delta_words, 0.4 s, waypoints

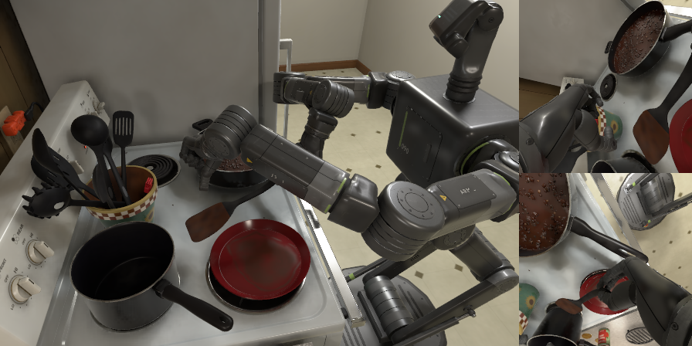R 44 504 641, -78 44 -43, 40 90 19, 0, tips 14 38 124, 25 52 125, 7 51 124, -10 43 56, -22 41 51. L -135 468 597, -39 92 -2, 24 8 -97, 27, tips 16 -17 107, 16 -76 107, 6 -43 74, -10 -40 66, -21 -39 59. Camera 655, 0 61 79, 100 0 0

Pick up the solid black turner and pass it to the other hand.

R right 7 up 4 near 2 ccw 1t503527487i496490496m498487493r500500500l501500500 L right 65 down 18 near 4 tipaway 6 ccw 8 tipright 21 open 1t500501500i500500500m500500500r500500500l500500500
